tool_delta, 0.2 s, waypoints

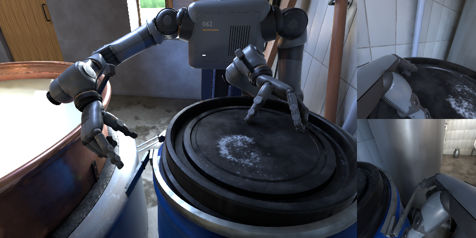R -141 318 404, 65 75 -9, -16 2 -99, 71, tips 17 -13 122, 29 105 124, 6 44 75, -13 40 67. L 226 282 454, -32 68 -66, -81 17 57, 96, tips 17 13 122, 29 -106 123, 6 -107 125, -18 -108 121. Camera 1189, -2 51 86, 100 3 0

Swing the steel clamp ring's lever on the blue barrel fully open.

R499501500499500501501t500500500i500501500m500500500r500500500 L492501506499500500500r500501500
